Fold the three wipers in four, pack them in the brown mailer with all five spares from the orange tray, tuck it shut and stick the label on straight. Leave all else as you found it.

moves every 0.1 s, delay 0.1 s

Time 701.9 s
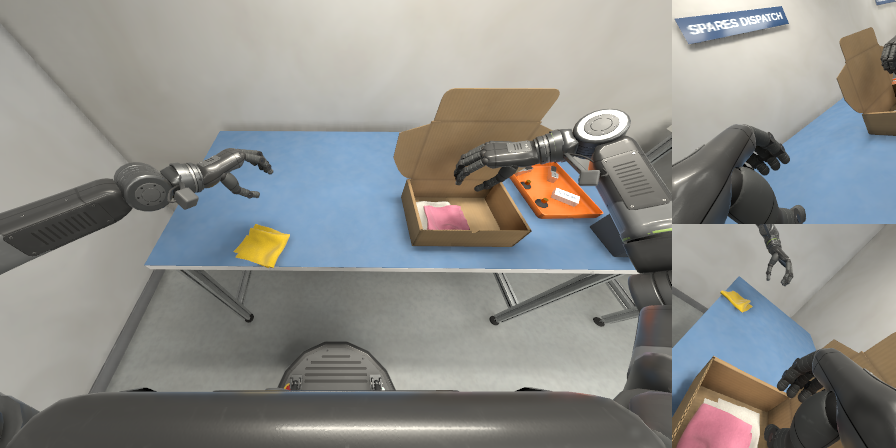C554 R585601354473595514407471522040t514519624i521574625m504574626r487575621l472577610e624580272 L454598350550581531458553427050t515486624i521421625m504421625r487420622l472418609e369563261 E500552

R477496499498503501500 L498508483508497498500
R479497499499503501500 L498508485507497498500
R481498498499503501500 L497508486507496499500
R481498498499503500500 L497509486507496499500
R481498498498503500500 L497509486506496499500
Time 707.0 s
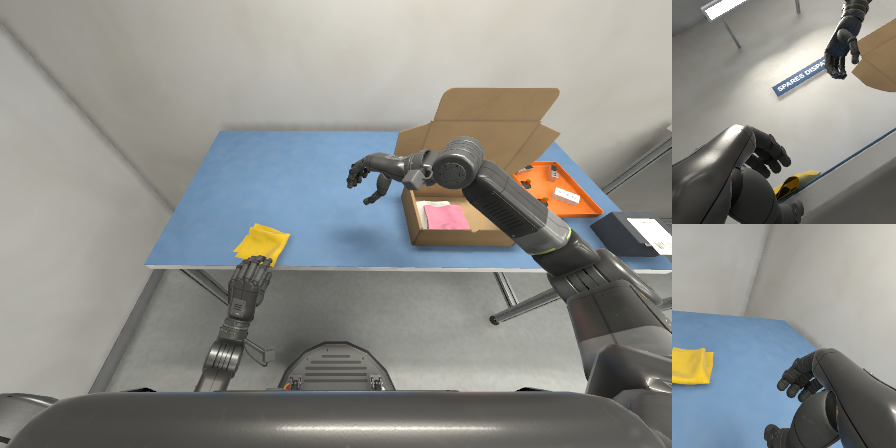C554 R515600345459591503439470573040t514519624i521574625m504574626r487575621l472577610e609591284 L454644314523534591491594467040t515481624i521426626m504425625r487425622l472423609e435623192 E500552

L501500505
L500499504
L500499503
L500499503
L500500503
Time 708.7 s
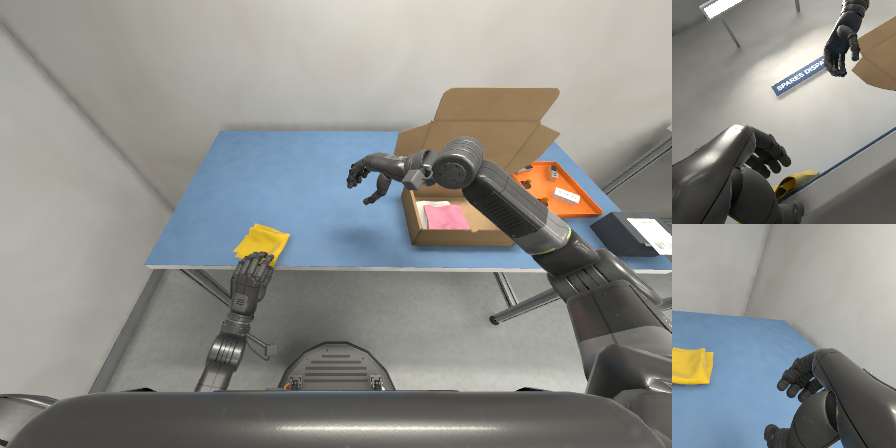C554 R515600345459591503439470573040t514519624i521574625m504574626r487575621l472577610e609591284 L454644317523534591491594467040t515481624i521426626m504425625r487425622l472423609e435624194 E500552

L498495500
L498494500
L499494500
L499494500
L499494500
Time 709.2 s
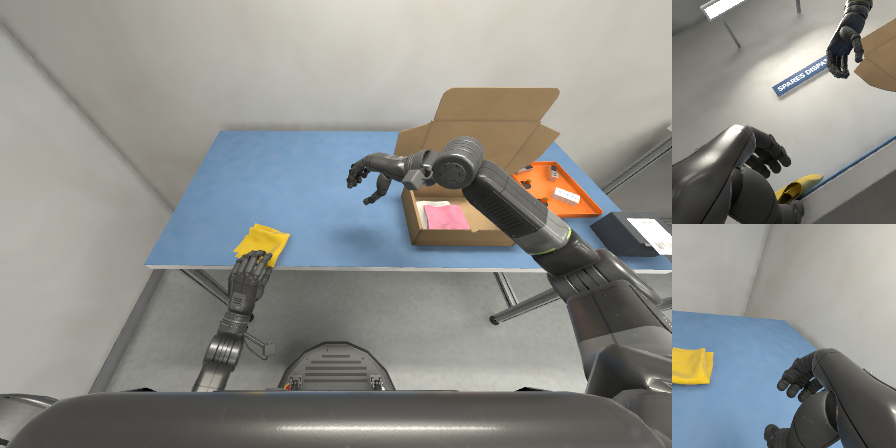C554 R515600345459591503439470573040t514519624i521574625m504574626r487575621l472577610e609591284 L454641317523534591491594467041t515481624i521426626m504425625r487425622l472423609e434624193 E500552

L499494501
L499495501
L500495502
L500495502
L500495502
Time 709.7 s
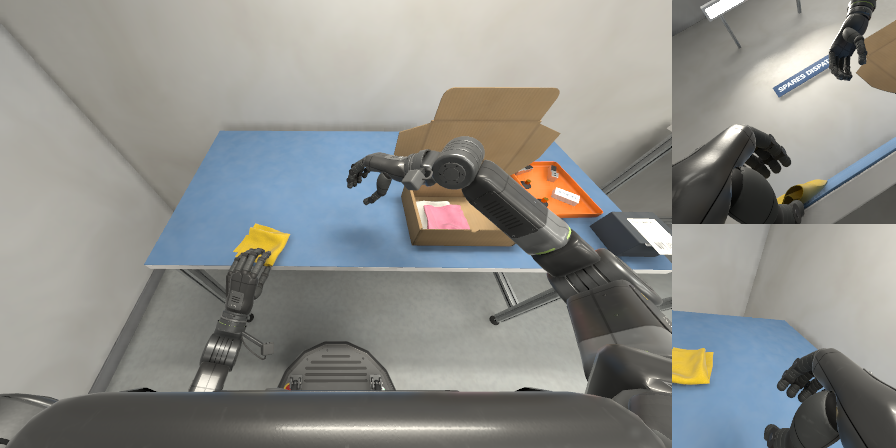C554 R515600345459591503439470573040t514519624i521574625m504574626r487575621l472577610e609591284 L453639317523534591491594467041t515481624i521426626m504425625r487425622l472423609e434623193 E500552

L500496503
L499496505t500498500
L499497505t500499500
hold
hold
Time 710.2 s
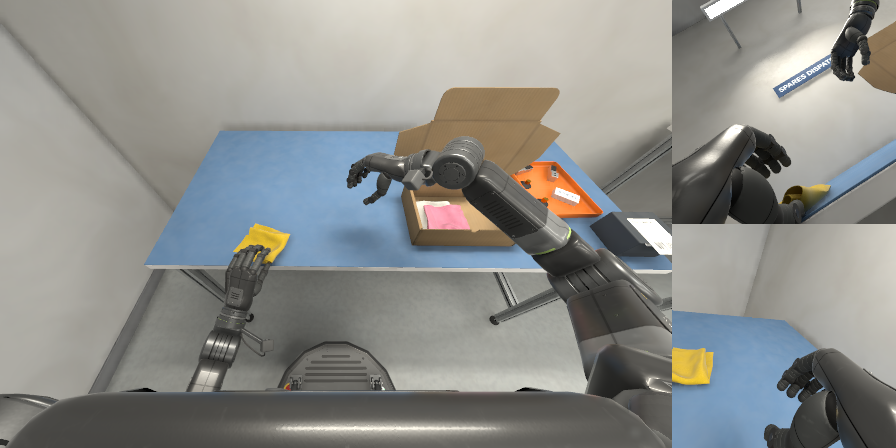C554 R515600345459591503439470573040t514519624i521574625m504574626r487575621l472577610e609591284 L453637318523534591491594467040t515481624i521426626m504425625r487425622l472423609e433624194 E500552

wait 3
L500500502
L499501504
L498501506
L498500506
L498500506
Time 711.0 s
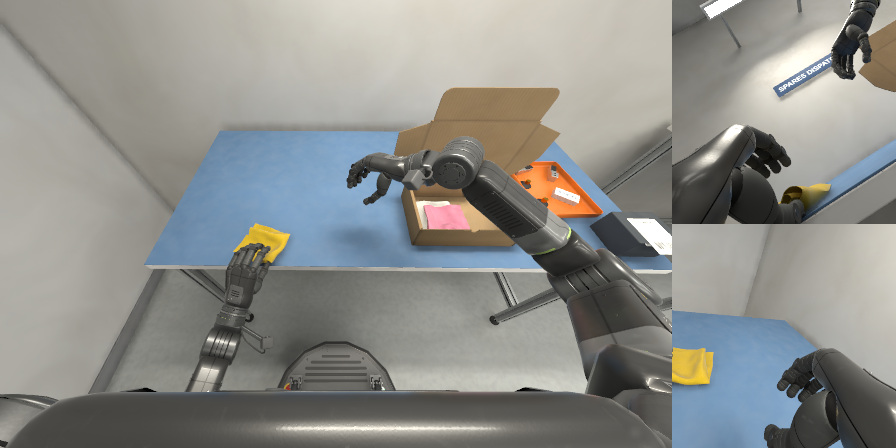C554 R515600345459591503439470573040t514519624i521574625m504574626r487575621l472577610e609591284 L453637320523534591491594467040t515481624i521426626m504425625r487425622l472423609e433624195 E500552

L498500506
L498500507
L498499507
L498499507
L498500506
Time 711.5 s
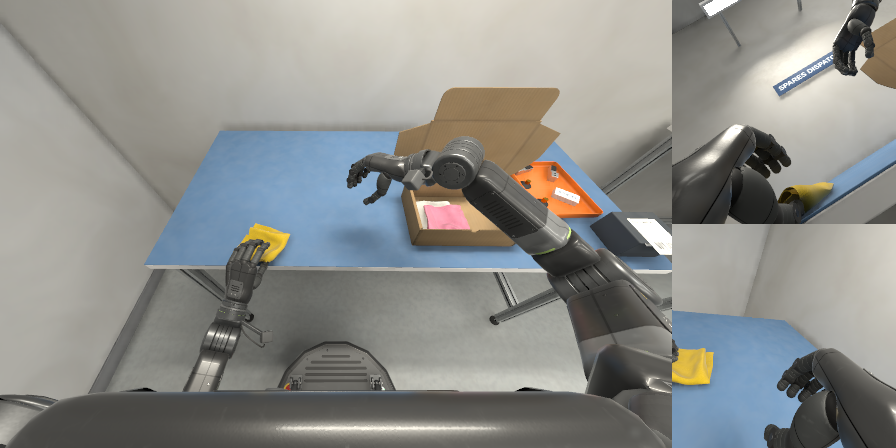C554 R515600345459591503439470573040t514519624i521574625m504574626r487575621l472577610e609591284 L452637323523534591492594467040t515481624i521426626m504425625r487425622l472423609e432625197 E500552

L498500505
hold
hold
hold
Lt500497500i500503500m500503500r500503500l500503500
L500499500t500495499i500504499m500501500r500506500l500506500
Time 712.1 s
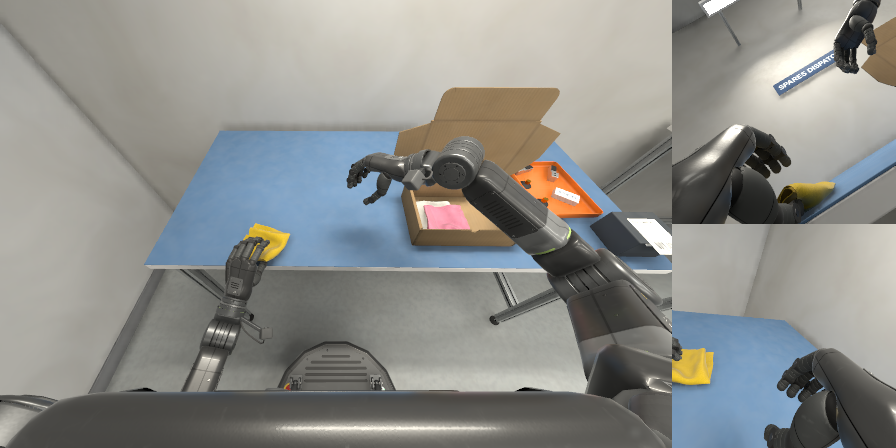C554 R515600345459591503439470573040t514519624i521574625m504574626r487575621l472577610e609591284 L452637324523534591491594467040t515480624i521426626m504425625r487425622l472423609e431626199 E500552

Lt501481496i500510498m500505499r500506500l500506500
L500500500t502476493i499513497m500506498r500505500l500505500
L500502500t500501501i500502501m500504500r500504500l500504500
L499502500t499507503i500500501m500503501r500505500l500505500
L499502500t499508504i500500502m500502502r500504500l500505500
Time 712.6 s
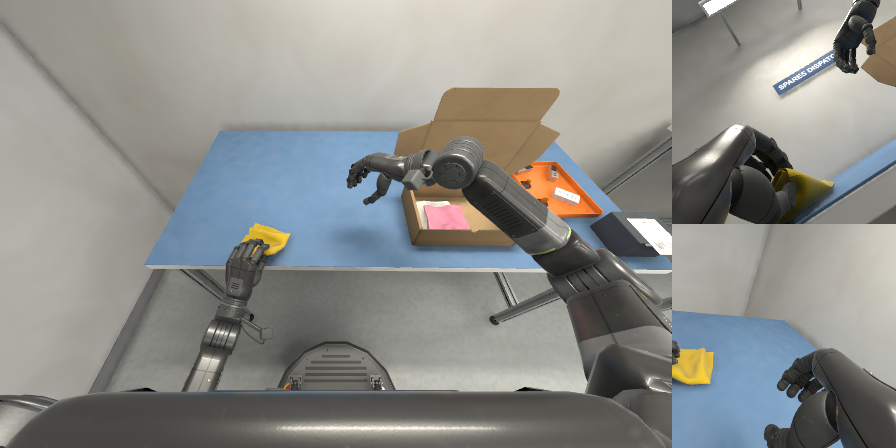C554 R515600345459591503439470573040t514519624i521574625m504574626r487575621l472577610e609591284 L452638324523534591491594467017t516466622i521436625m504432624r487433622l472431609e432626199 E500552

L499502499t500500501i500503500m500504500r500506500l500505500
L500503499t500497500i500504500m500505500l501504500
L500503499t500496500i500505500m500505500r500506500l501505500
Lm500505500l500504500
L499502500t500497500i500505500m500505500r500505500l500505500
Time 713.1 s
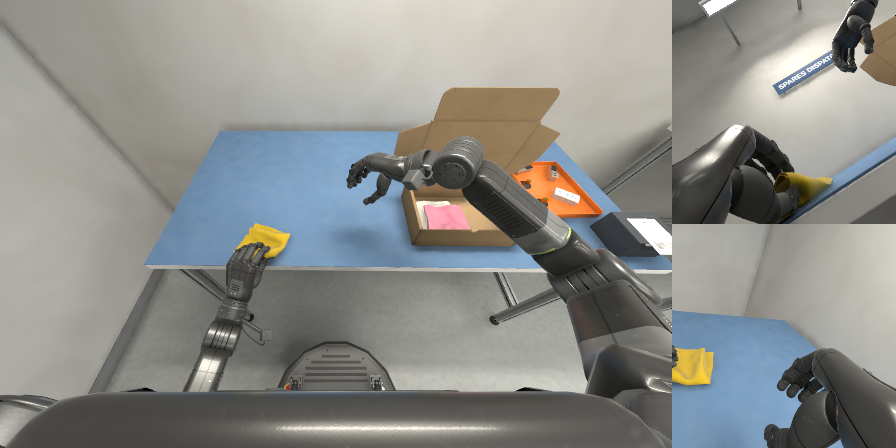C554 R515600345459591503439470573040t514519624i521574625m504574626r487575621l472577610e609591284 L452639324523534591491594467012t515467624i521440625m504438625r487442622l473439609e432626199 E500552

L499502500t500497500i500505500m500505500r500506500l500505500
L499502500t500496500i500505500m500505500r500506500l500505500
L500501500i500506500m500505500r500506500l500505500
Lt500496501i500506500m500505500r500506499l500505500
Lt500496500i500507499m500505500l500505500
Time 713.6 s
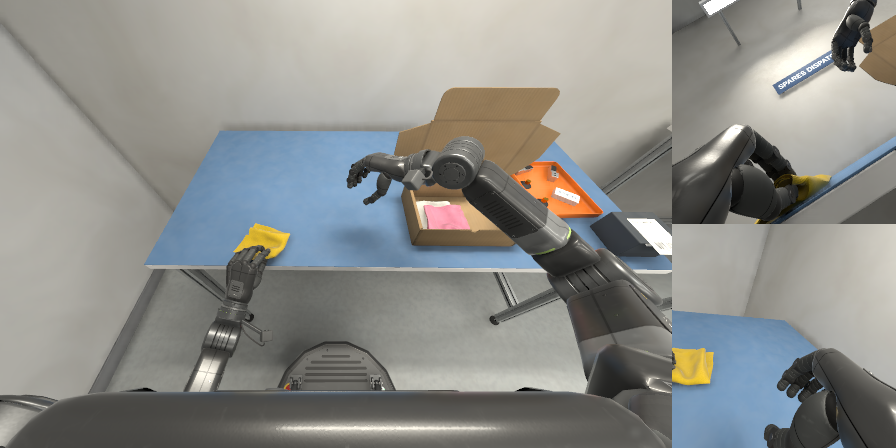C554 R515600345459591503439470573040t514519624i521574625m504574626r487575621l472577610e609591284 L451640323523534591491594467001t515463624i521447626m504446626r487450622l472447609e432626199 E500552

Lt500494500m500506500
Lt500492499m500502499
Lt502476491i499513495m501506496
Lt504461480i497522490m501511493
Lt506454472i496527486m501514492
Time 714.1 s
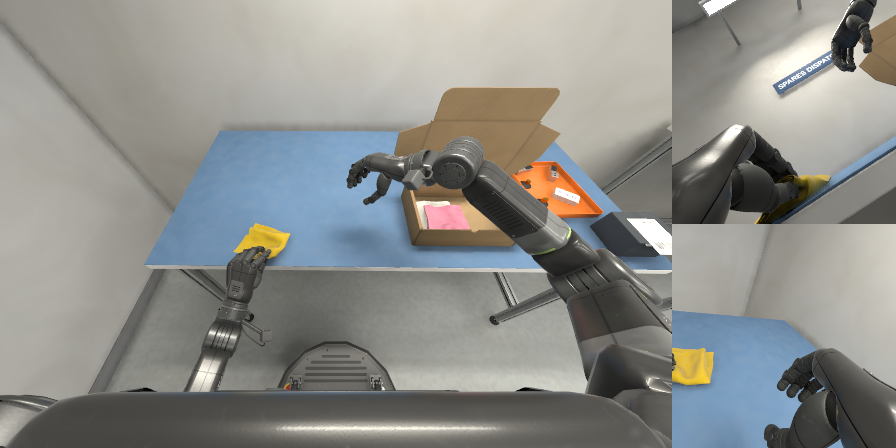C554 R515600345459591503439470573040t514519624i521574625m504574626r487575621l472577610e609591284 L451640323523534591491594467000t516462626i523448626m504448626r487453621l472451609e432626199 E500552

hold
Lt506456473
hold
Li495528485
hold
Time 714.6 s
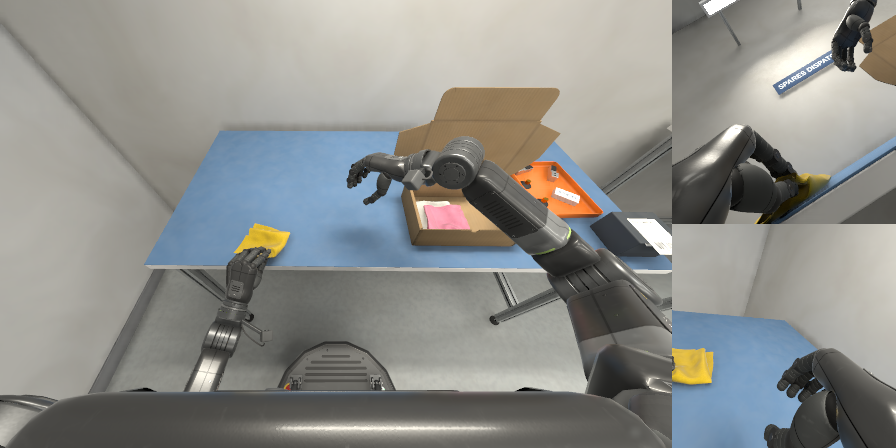C554 R515600345459591503439470573040t514519624i521574625m504574626r487575621l472577610e609591284 L451640323523534591491594467000t516460625i522447626m508449625r487453621l472451609e432626199 E500552

hold
L500496502498501499500
L499491503495502499500
L498485505493503499500
L497483506492504499500
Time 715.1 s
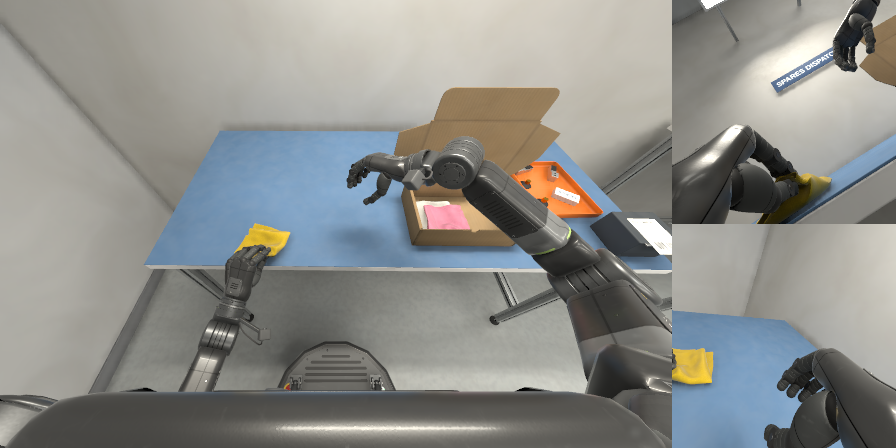C554 R515600345459591503439470573040t514519624i521574625m504574626r487575621l472577610e609591283 L451639324524537590492593464000t517460625i523447626m508449625r487453621l472451609e430626199 E500552

L496482507492504498500
L496481508491504498500
L497480509490505497500
L496479510489505497500
L495479510488505496500
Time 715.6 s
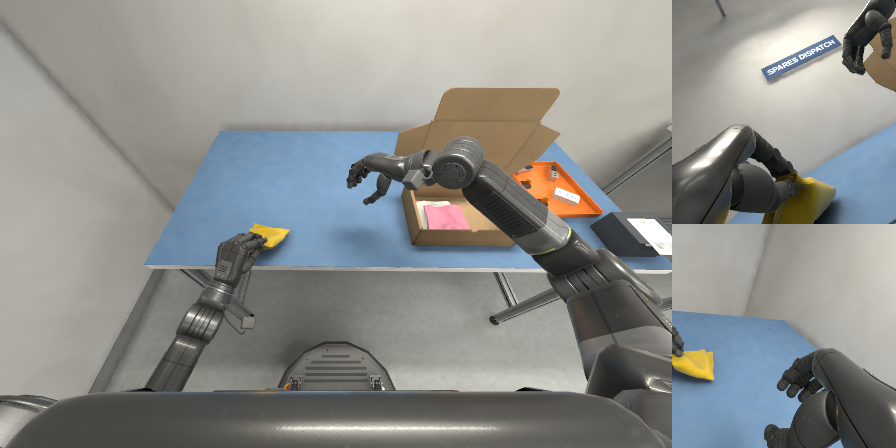C554 R515600345459591503439470573040t514519624i521574625m504574626r487575621l472577610e609591284 L450630327532549581492587451000t517460625i523447626m508449625r487453621l472451609e414622202 E500552

L495480510488504496500
L495479511487505496500
L495479511487505495500
L496478512487504495500
L498478512486503495500
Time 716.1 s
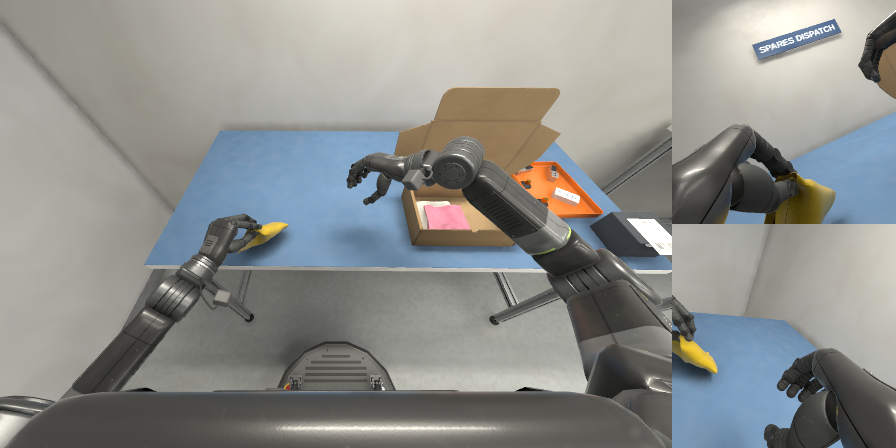C554 R515600345459591503439470573040t514519624i521574625m504574626r487575621l472577610e609591283 L448620332543563565493574433000t516460625i523448626m508449626r487453621l472451609e392612214 E500552

L500476513486502495500
L501476514485502494500i495528486
L502475514485502493500
L503475514485501494500
L505476514486501494500
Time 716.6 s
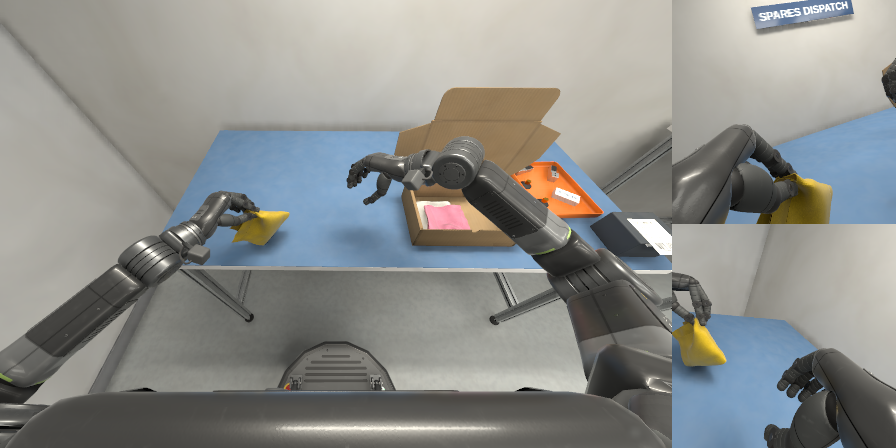C554 R515600345459591503439471573040t514519624i521574625m504574626r487575621l472577610e609591283 L448609338552572546497556417000t516460625i522448626m508449626r487453621l472451609e377597231 E500552

L506478514487501494500
L507481513489501494500
L509484512490501495500
L514486511491501496500
L518487511493501496500e509504527
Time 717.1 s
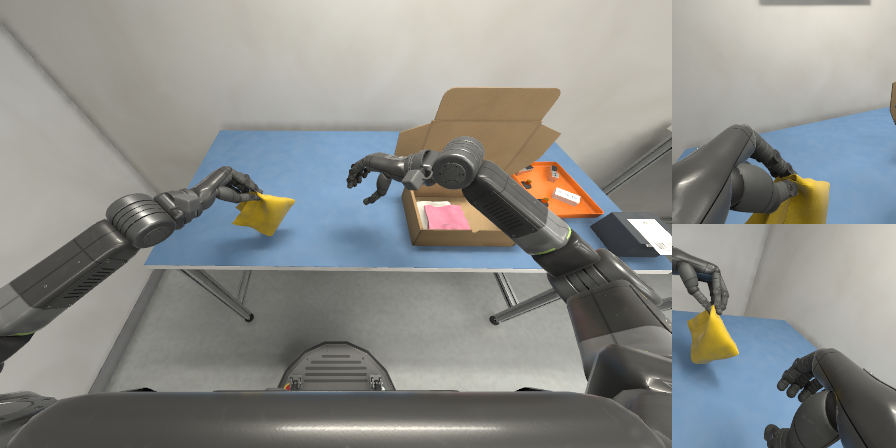C554 R515600345459591503439471573040t514519624i521574625m504574626r487575621l472577610e609591283 L452600344560574530500538407000t516460625i522448626m508449626r487453621l472451609e373587246 E500552

L522488510494501496500e512508527
L524489509494501497500e515511527
L526491507495501498500
L526492507496501498500
L524494506497501498500
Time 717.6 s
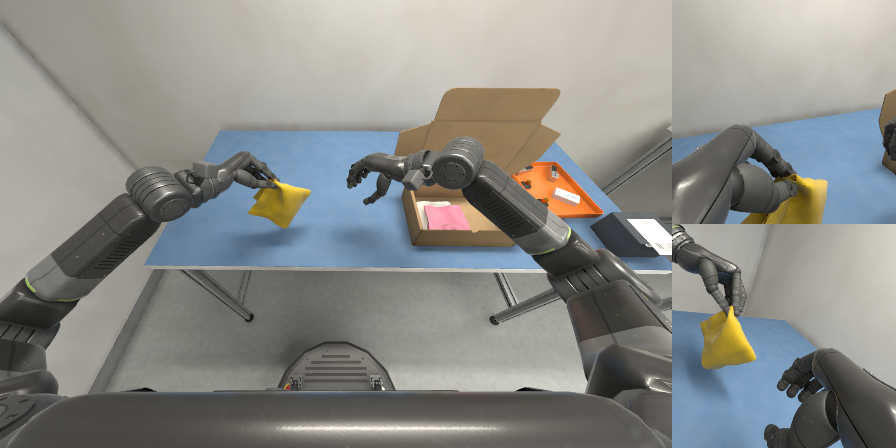C554 R515600345459591503439471573040t514519624i521574625m504574626r487575621l472577610e609591283 L463596348564573522500528404000t516460625i522448626m508449626r487453621l472451609e379592259 E500552

L521494505497501498500
L515496503
hold
hold
hold
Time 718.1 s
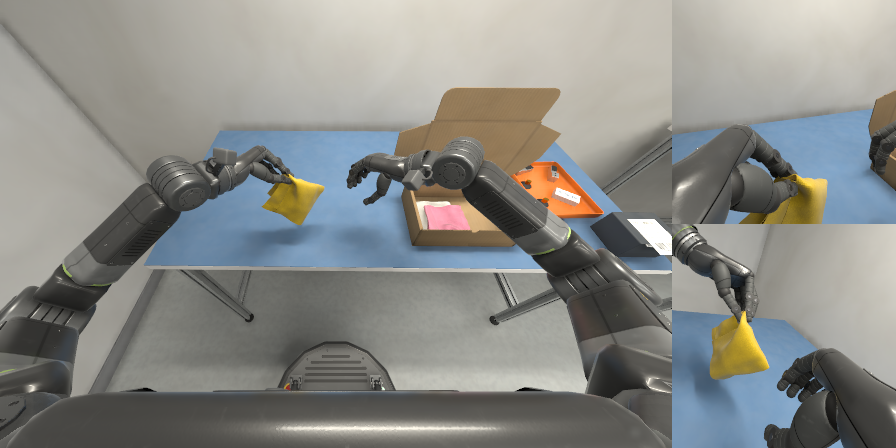C554 R515600345459591503439471573040t514519624i521574625m504574626r487575621l472577610e609591283 L471594350566573518500524403000t516460625i522448626m508449626r487453621l472451609e385596267 E500552

L500499499
hold
L501499498
hold
hold
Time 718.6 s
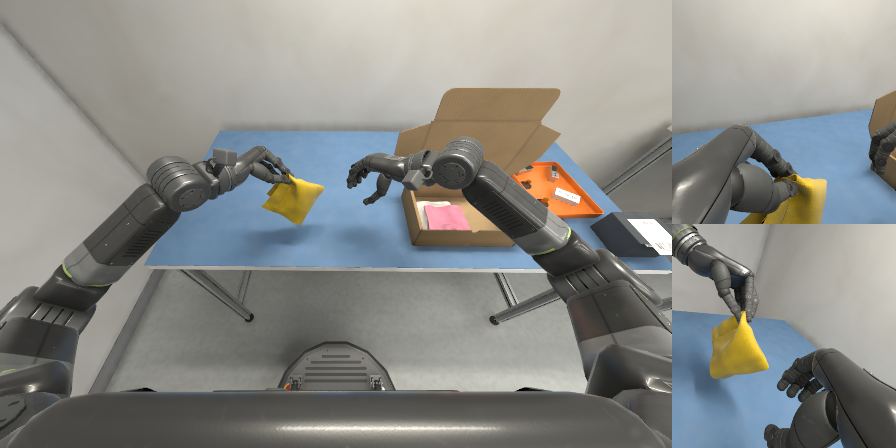C554 R515600345459591503439471573040t514519624i521574625m504574626r487575621l472577610e609591283 L471594350566573518500525403000t516460625i522448626m508449626r487453621l472451609e385596267 E500552

hold
hold
hold
hold
hold
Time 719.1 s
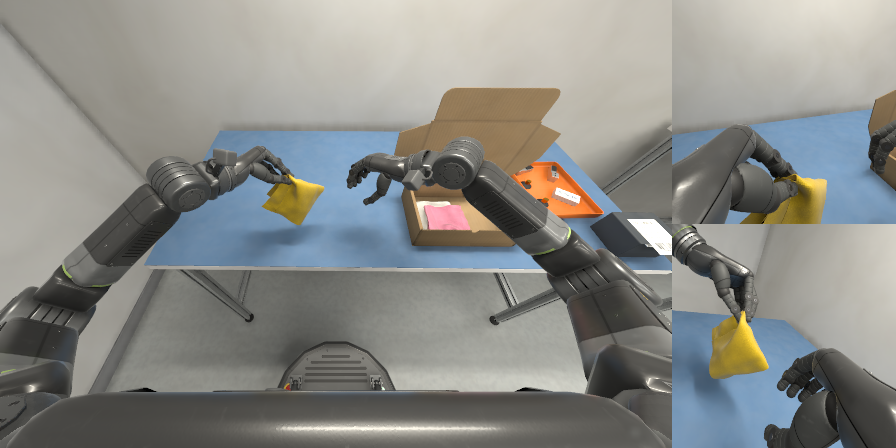C554 R515600345459591503439471573040t514519624i521574625m504574626r487575621l472577610e609591283 L471594350566573518500525403000t516460625i522448626m508449626r487453621l472451609e385596267 E500552

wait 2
R498496503497500501500t501497500i500503500m500504500r500503500l500503500
R495492507494501502500t501495500i500505500m500505500r500505500l500505500
R491488511491501502500t500496500
R489488512490501502500 L500499499
R487488513489501503500
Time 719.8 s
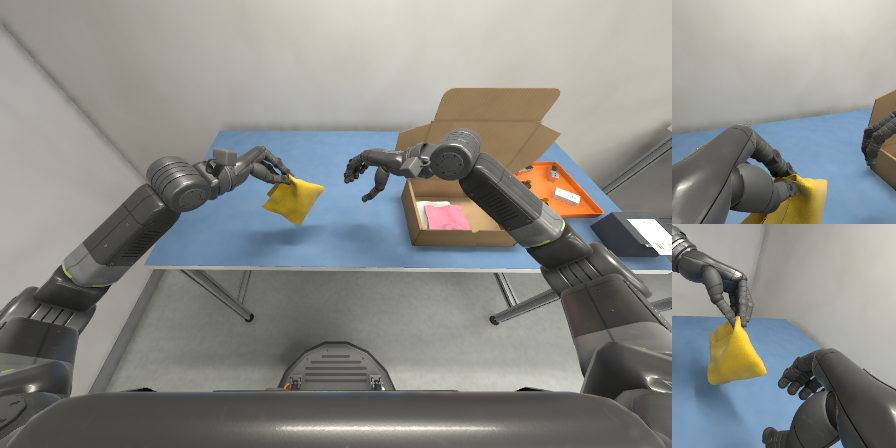C554 R513598348458590497440475576048t515515624i521579625m504579626r487579621l472581610e606590287 L471594350566573518500525403000t516460625i522448626m508449626r487453621l472451609e385596267 E500552

R486489512488502503500
R483491511488503503500
R481493510487503503500
R478497509486504503500
R475499508485505504500
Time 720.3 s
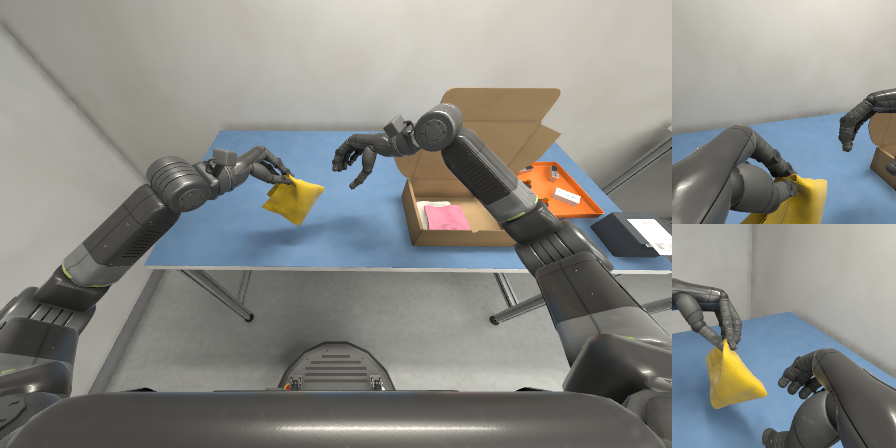C554 R505594353453586480443488582049t515515624i521579625m504579626r487580621l472582610e596588296 L471594350566573518500525403000t516460625i522448626m508449626r487453621l472451609e385596267 E500552

R472501506485506504500
R472501505486506503500
R473501503490505502500
R476503501494504501500
R480507498
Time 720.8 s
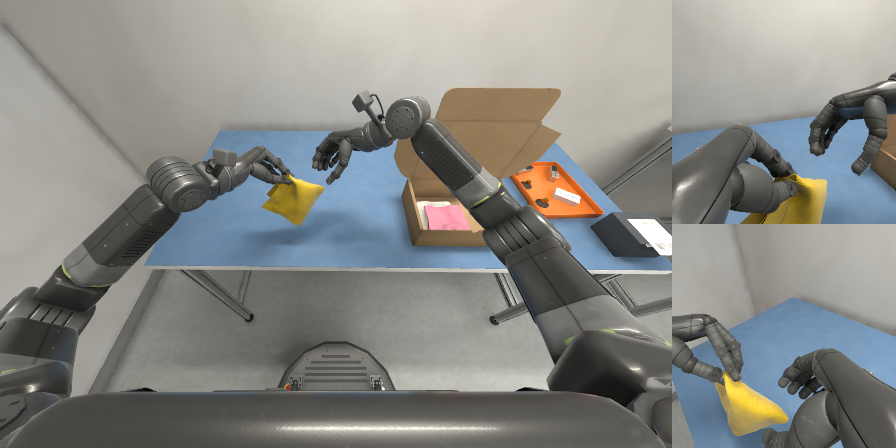C554 R492594356446576464451506587049t515515624i521579625m504579626r487580621l472582610e583587302 L471594350566573518500525403000t516460625i522448626m508449626r487453621l472451609e386596267 E500552

R484510495
R487514492
R490516490
R492517490
R494514491
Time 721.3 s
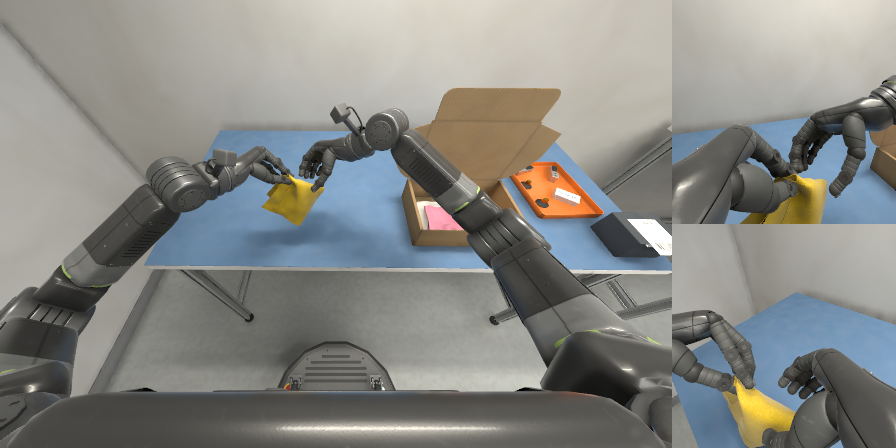C554 R483600354445575463453508588049t515515624i521579625m504579626r487580621l472582610e579590303 L471594350566573518500525403000t516460625i522448626m508449626r487453621l472451609e386596267 E500552

R497509494
hold
R501500498
hold
hold
hold
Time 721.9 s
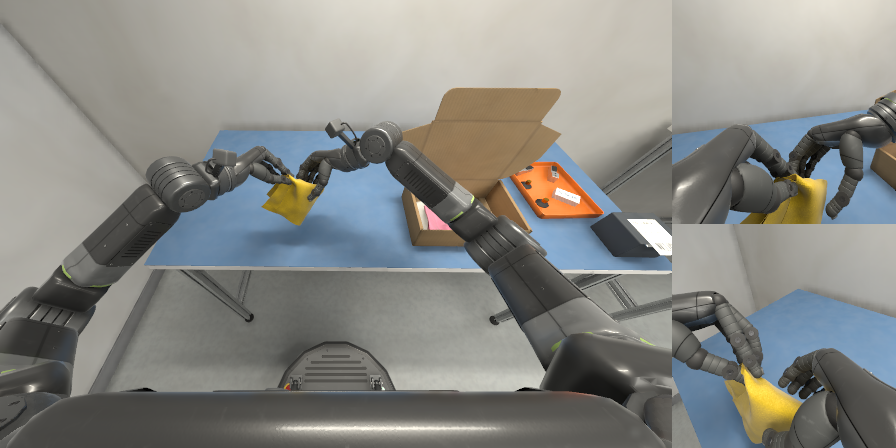C554 R482604352445575464453508588049t515515624i521579625m504579626r487580621l472582610e578593301 L471594350566573518500525403000t516460625i522448626m508449626r487453621l472451609e386596267 E500552

R501498499
R502498498
R502497497
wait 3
Rt500505500i500496500m500496500r500496500l500498500
Rt500506500i500495500m500495500r500495500l500497500
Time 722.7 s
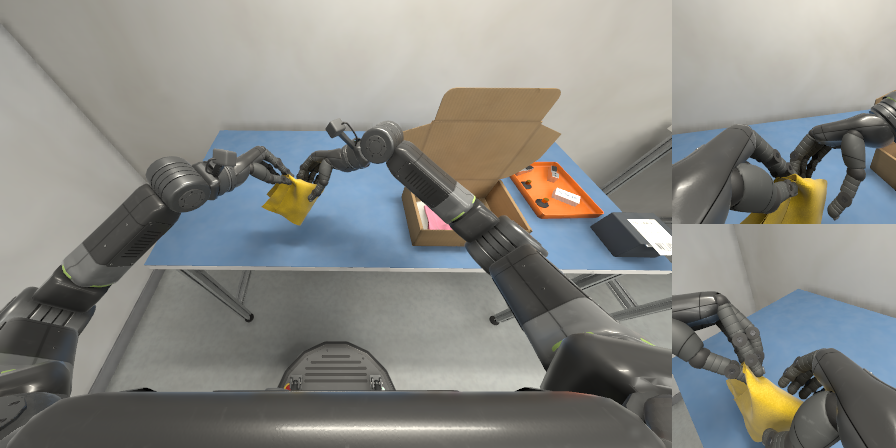C554 R482604351445575464453508588049t515515624i521579625m504579626r487580621l472582610e579593301 L471594350566573518500525403000t516460625i522448626m508449626r487453621l472451609e386596267 E500552

Ri500495500m500495500r500495500
Rt500504500i500495500m500494500r500495500l500497500
Rt500503500i500495500m500494500r500495500l500497500
Rt500503500i500495500m500494500r500495500l500497500
Rt500503500i500495500m500494500r500495500l500497500
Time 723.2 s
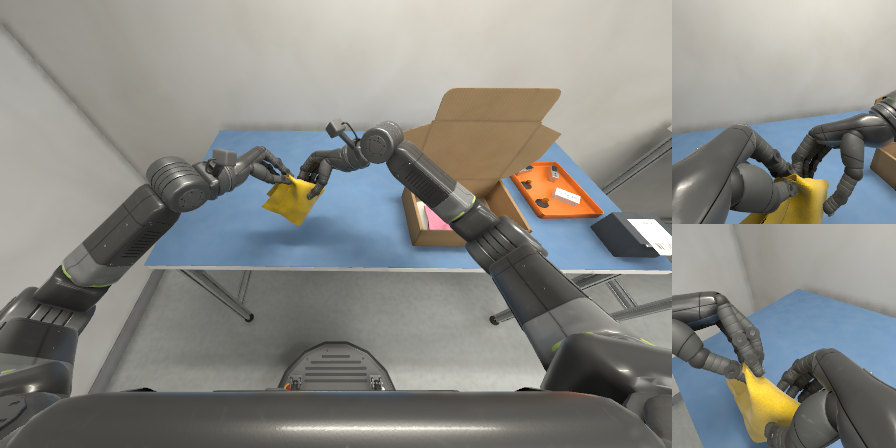C554 R482604351445575464453508588034t515522624i521571625m504570626r487572621l472577610e579593301 L471594350566573518500525403000t516460625i522448626m508449626r487453621l472451609e386596267 E500552

Rt500504500i500495500m500494500r500495500l500497500
Rt500504500i500495500m500494500r500495500l500497500
Rt500504500i500495500m500494500r500496500l500496500
Rt500504500i500495500m500494500r500495500l500496500
Rt500504500i500495500m500494500r500495500l500495500
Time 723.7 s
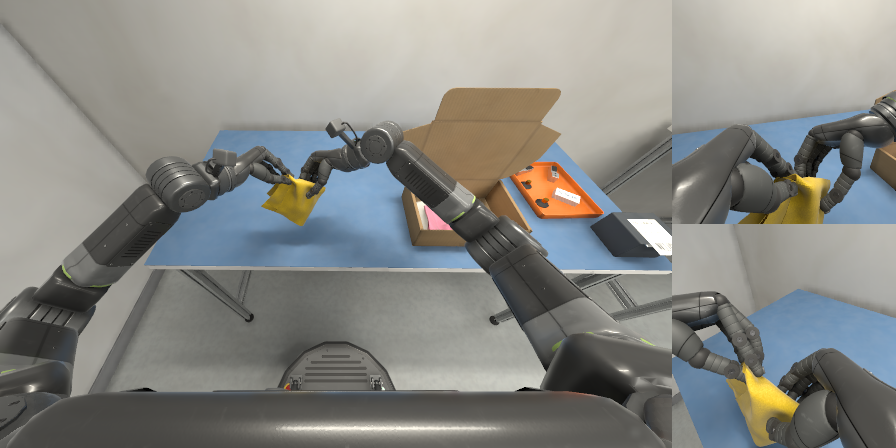C554 R482604351445575464453508588021t515527624i521564626m504561626r487565621l472572610e579593301 L471594350566573518500525403000t516460625i522448626m508449626r487453621l472451609e386596267 E500552

Rt500504500i500494500m500494500r500495500l500495500
Rt500504500i500494500m500494500r500495500l500494500
Rt500504500i500494500m500494500r500495500l500494500
Rt500505500i500494499m500494499r500495500l500494500
Rt500505500i500494499m500495499r500495500l500494500
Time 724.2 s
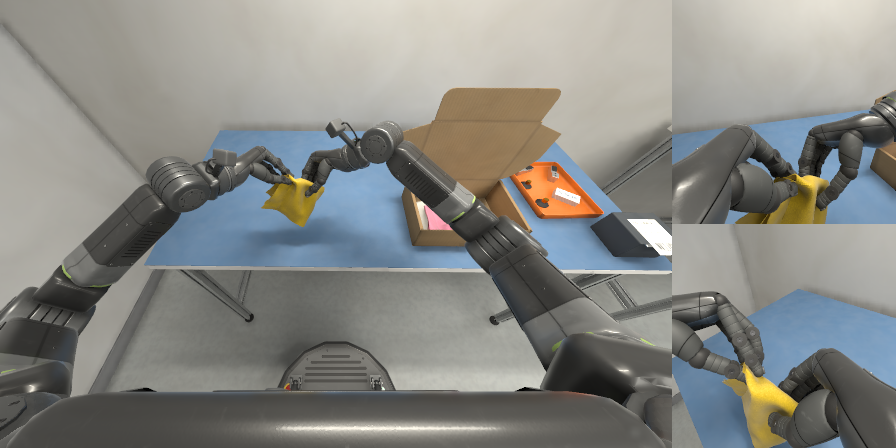C554 R482604351445575464453508588006t515533624i521555626m504552626r487557621l472564610e579593301 L471594350566573518500525403000t516460625i522448626m508449626r487453621l472451609e386596267 E500552

Rt500505500i500494499r500495500l501493500
Rt500506500r501495500l501493499
Rt500507499r501495500l500493499
Rt501514496i499492497m501495498l500494500
Rt503530487i498483493m501491495r500498500
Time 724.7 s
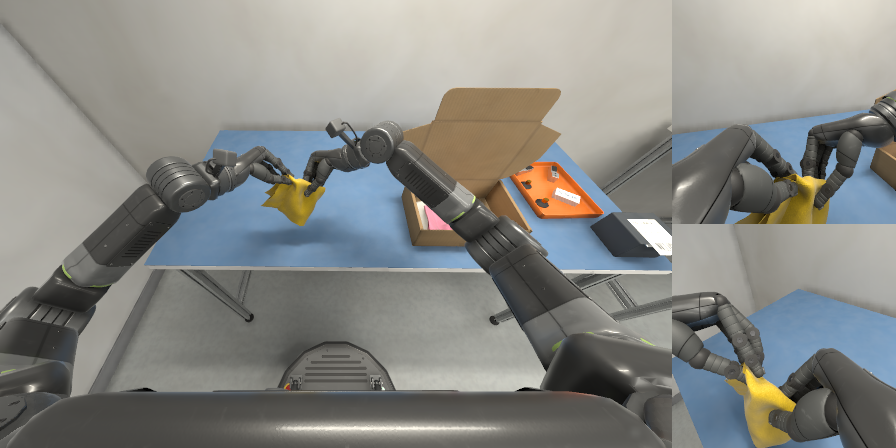C554 R482604351445575464453508588000t515535626i521552626m504549626r488549622l472553609e579592301 L471594350566573518500525403000t516460625i522448626m508449626r487453621l472451609e386596267 E500552

Rt505543476i497475487m502486492
Rt506544474i497473486
hold
hold
hold
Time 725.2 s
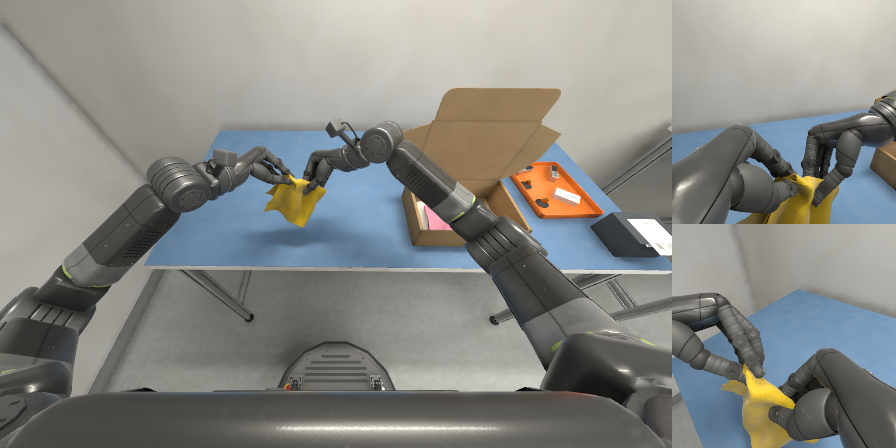C554 R482603351445575464453508588000t518539625i522552626m503545625r488547622l472549610e579592301 L471594350566573518500524403000t516460625i522448626m508449626r487453621l472451609e386596267 E500552

hold
Rt504543475
hold
hold
hold
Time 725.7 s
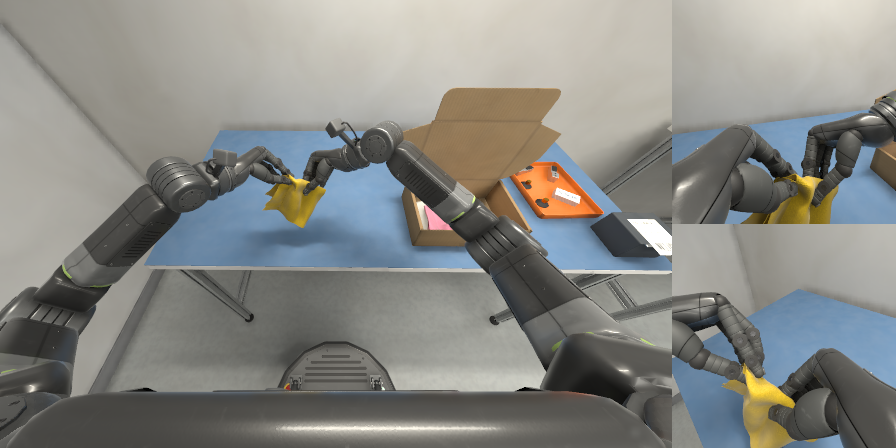C554 R482604351445575464453508588000t518539625i522552626m503545625r488547622l472549610e579592301 L471594350566573518500525403000t516460625i522448626m508449626r487453621l472451609e386596267 E500552

hold
hold
R503498499501500498500 L502499499502500497500
R506498499503500495500 L504500498503500494500
R508497499504499492500 L505501497504499492500
R509496499505499490500 L506502497505499491500
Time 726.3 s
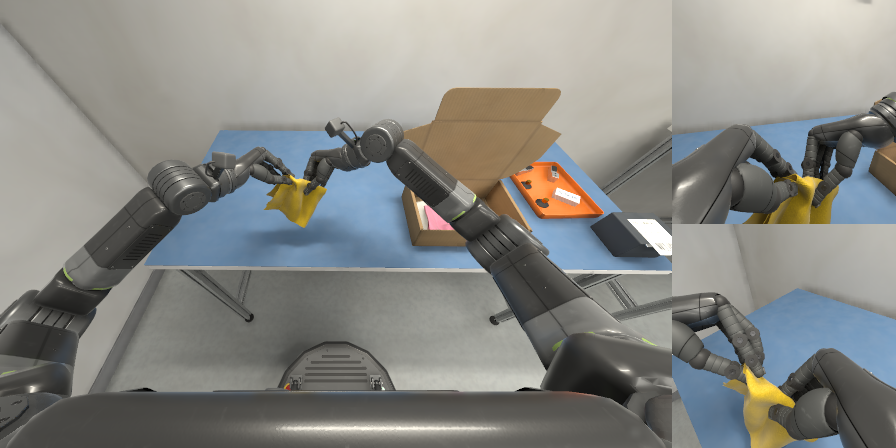C554 R483603351447577465453508588000t518539625i522553626m503545625r488547622l472549610e579592301 L472594350569570520501526404000t516460625i522448626m508449626r487453621l472451609e386597266 E500552

R510495500506499489500 L507502497506499489500
R510495500506499488500 L507503497506499488500
R511495500507499488500 L508503497507499488500
R511495499507499488500 L508503498507499488500
R511496498507499488500 L508504498507499488500
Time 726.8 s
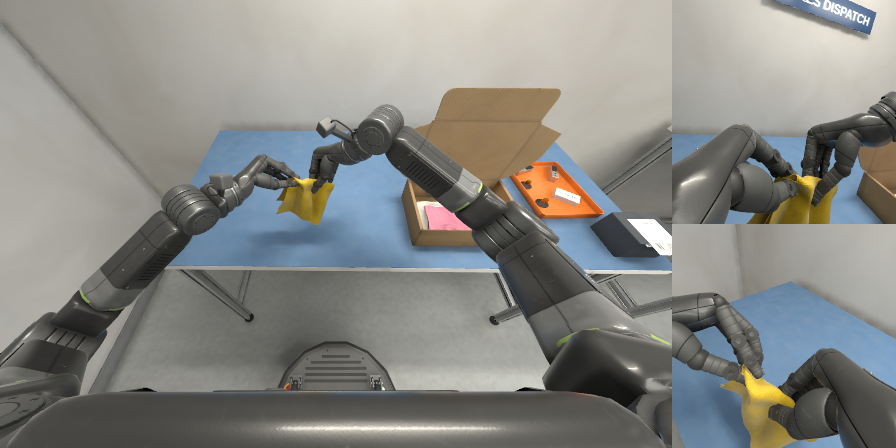C554 R488602352463589472453508588000t518539625i522553626m503545625r488547622l472549610e580585304 L475595349580554527508535407000t516460625i522448626m508449626r487453621l472451609e389605259 E500552

R510495499506499488500 L508504498506498488500
R509496499506498488500e500484506 L508503497506498488500
R508495499505498489500e500485506 L508503497506499489500
R507496498505499491500e500488504 L507502498505499491500
R506497498504500493500 L506502498504499493500
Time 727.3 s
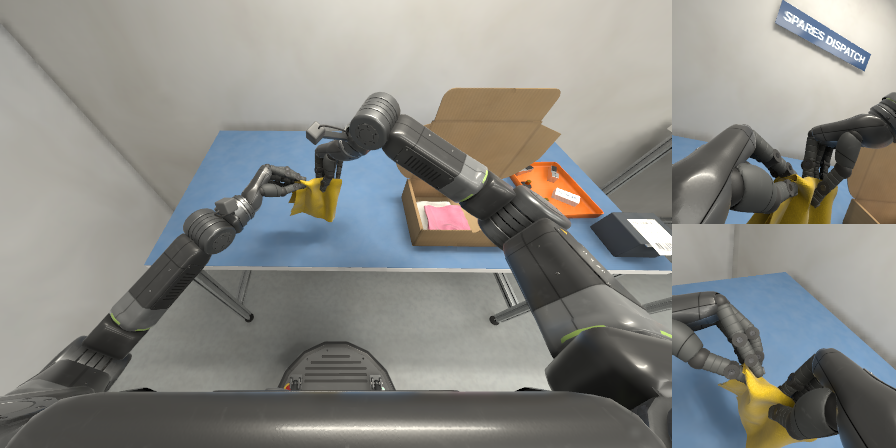C554 R493601352482597481453508588000t518540625i522553626m503545625r488547622l472549610e580578307 L479597349588534533518542411000t516460625i522448626m508449626r487453621l472451609e396615251 E500552

R504497499503500496500
L501500499501500498500
R501499499 L501499499
hold
hold
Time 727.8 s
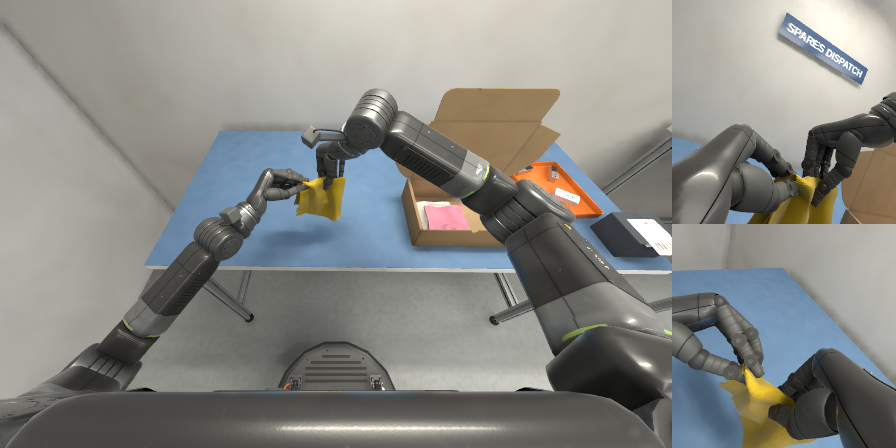C554 R494600352488598485453508588000t518540625i522553626m503545625r488547622l472549610e580577308 L481598349590527535521544413000t516460625i522448626m508449626r487453621l472451609e399618250 E500552

hold
hold
L501498499
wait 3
Lt505462478i496523488m497511494r500498501l500498500
Lt502481491i498505497m496501497r500491501l499493501
Lt500504498i499493499m498492499r500488501l501489500
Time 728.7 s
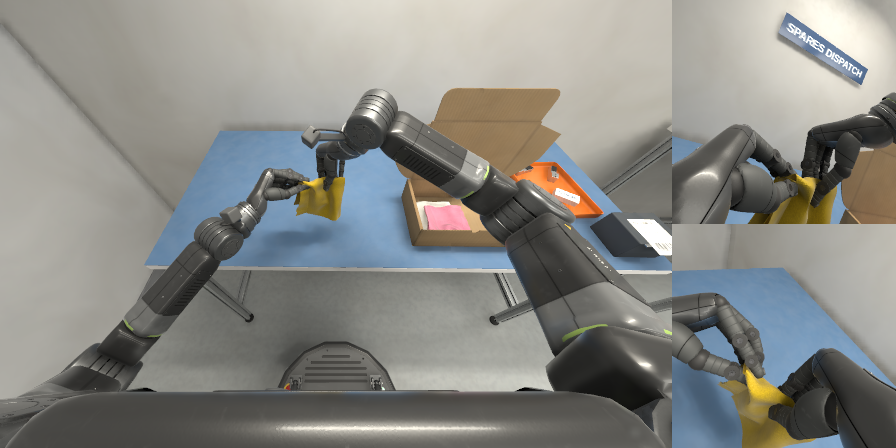C554 R494600352488598485453508588000t518540625i522553626m503545625r488547622l472549610e580577308 L481597349590527535521544413000t516460625i522448626m508448626r487453621l472450609e399618250 E500552

Lt500511500i499489499m498488500r500486500l500485500
Lt500514501i499488499m499488501r500489500l500490500
Lt499510501i500492500m499493501l500494500
Lt500503500i500498500m500498500
Ll501498500
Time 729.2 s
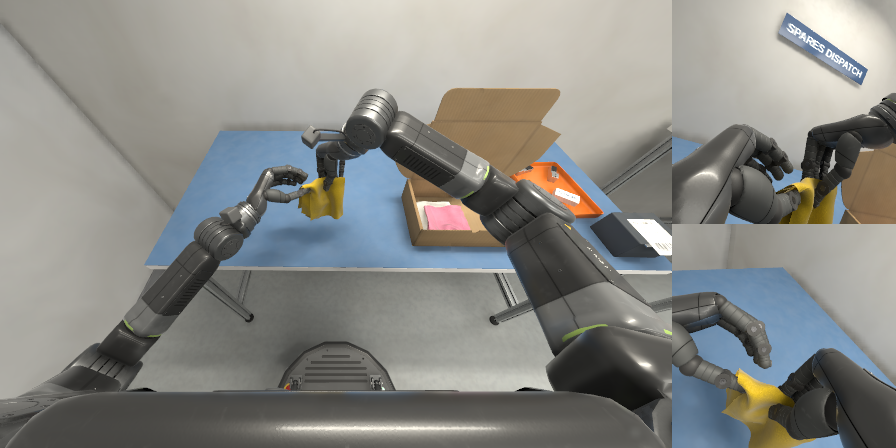C554 R494600352488598485453508588000t518540625i522553626m503545625r488547622l472549610e580577308 L481597349590527535521544413021t515471624i521435625m504435626r487436622l472434610e399618250 E500552

Lt500505500i500496500m500495500r500494500l500493500
Lt500507500i500494500m500494500r500493500l500493500
Lt500506500
hold
hold
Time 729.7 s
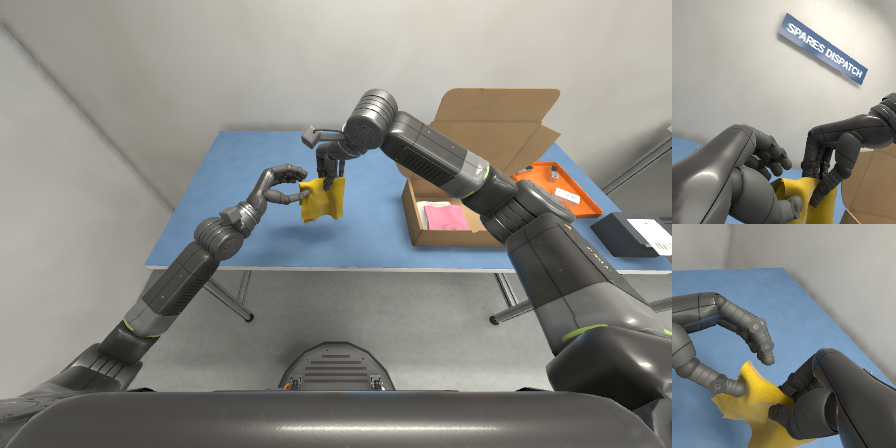C554 R494600352488598485453508588000t518540625i522553626m503545625r488547622l472549610e580577308 L481597349590527535521544413033t515477624i521430625m504429625r487429622l472427610e399618250 E500552

hold
Lt500505500i500495500m500495500r501495499l500494500
hold
Lr500496500
hold
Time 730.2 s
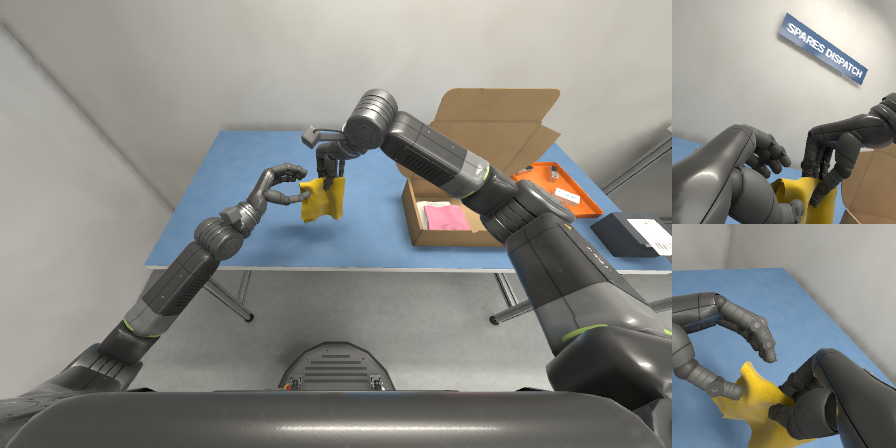C554 R494600352488598485453508588000t518540625i522553626m503545625r488547622l472549610e580577308 L481597349590527535521544413041t515481624i521425625m504425625r488424621l472422610e399618250 E500552

hold
L499498498
L497497497
L494495496
L491492495
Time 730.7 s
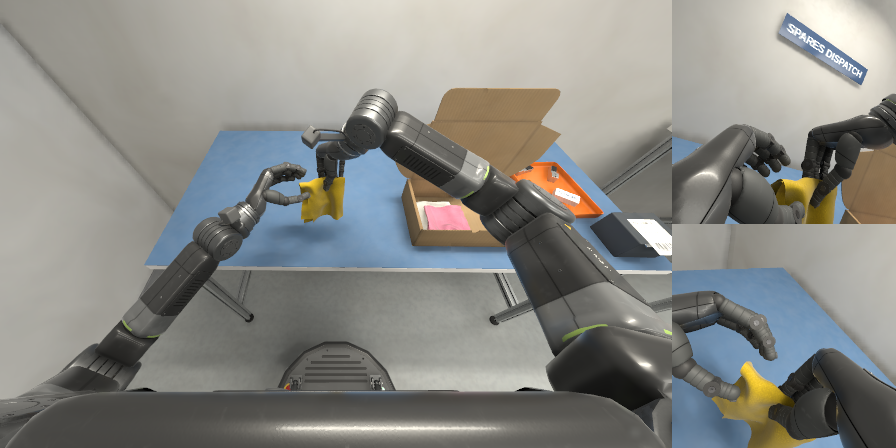C554 R494600352488598485453508588000t518540625i522553626m503545625r488547622l472549610e580577308 L480597348590527535521544413043t515482624i521424625m504424625r487423622l472421610e399617249 E500552

L487489494
L482487492
L476484491
L471482490
L468480489
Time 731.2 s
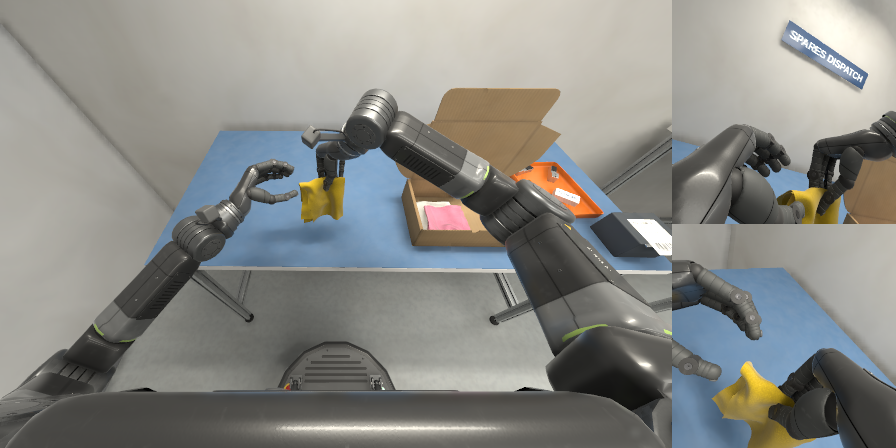C554 R494600352488598485453508588000t518540625i522553626m503545625r488547622l472549610e580577308 L472592345590527535521544413043t515482624i521424625m504424625r487423622l472421610e391612246 E500552

L475484491
L487490495
hold
hold
hold
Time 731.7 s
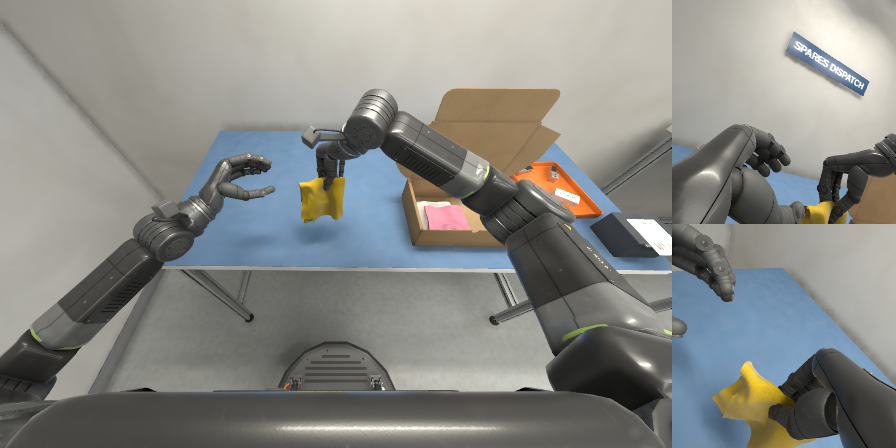C554 R494600352488598485453508588000t518540625i522553626m503545625r488547622l472549610e581577308 L462586342590527535521544413043t515482624i521424625m504424625r487423622l472421610e381601242 E500552

hold
hold
hold
hold
hold
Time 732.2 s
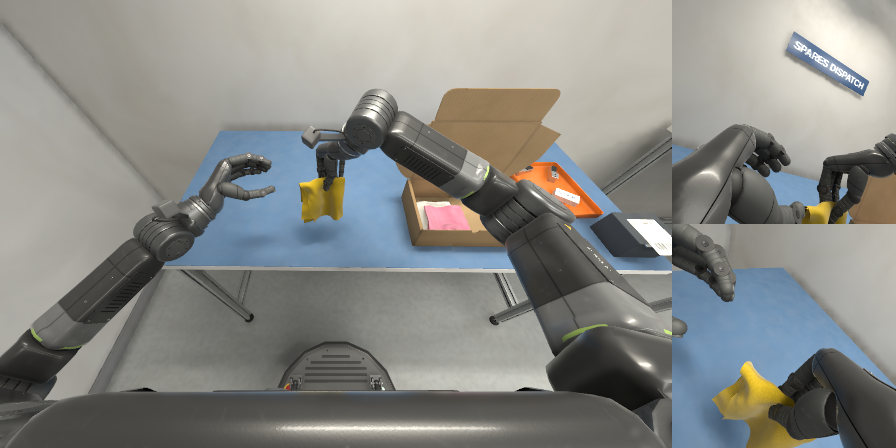C554 R494600352488598485453508588000t518540625i522553626m503545625r488547622l472549610e581577308 L462586342590527535521544413043t515482624i521424625m504424625r487423622l472421610e381601242 E500552

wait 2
R505499499501497499500
R509499500502494499500
R512499500503492499500
R513499501503492500500
R514499501504491500500
R515500501504491500500 L501499499
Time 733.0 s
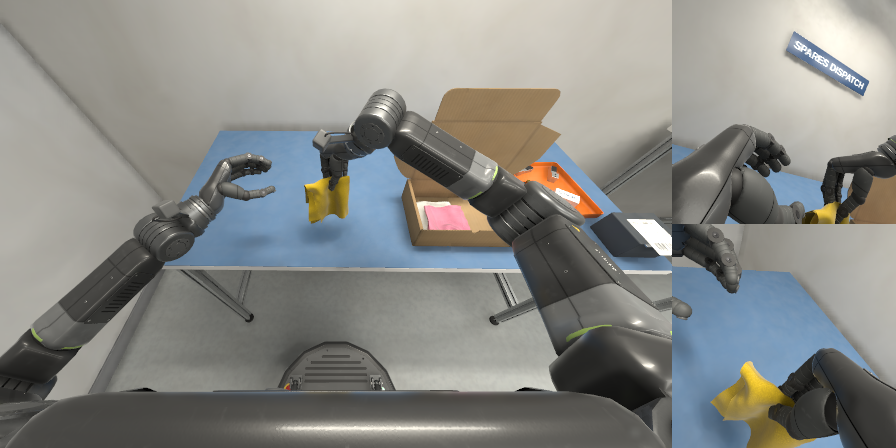C554 R498600353491599488445505583000t518540625i522553626m503545625r488547622l472549610e584577307 L463586342590527535521544413043t515482624i521424625m504424625r487423622l472421610e381601242 E500552

R516500501504490499500
R517500501504489499500
R518499501504488500500
R520500501504488500500
R521500502504487500500
